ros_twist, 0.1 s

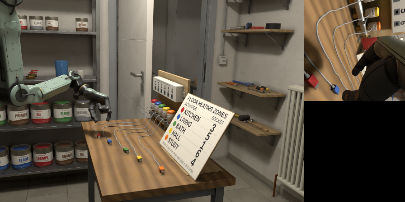R 472 -108 102, -30 -57 -77, 86 -52 4, 22, tips 20 27 148, 20 84 150, 8 52 89, -13 48 79. Base. Camera -440 -1237 504, 74 64 -21, 66 -75 3

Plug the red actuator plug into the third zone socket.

twist: {linear: {x: -0.003, y: 0.065, z: -0.111}, angular: {x: -0.10, y: 0.01, z: -0.09}}
gripper: {position: 0.024}
thumb: {thumb_x: 0.000, thumb_y: 0.000, thumb_z: 0.000}
index: {index_x: 0.000, index_y: 0.000, index_z: 0.000}
middle: {middle_x: 0.000, middle_y: 0.000, middle_z: 0.000}
ring: {ring_x: 0.000, ring_y: 0.000, ring_z: 0.009}
cmd_vel: {linear: {x: 0.000, y: 0.000}, angular: {z: 0.00}}
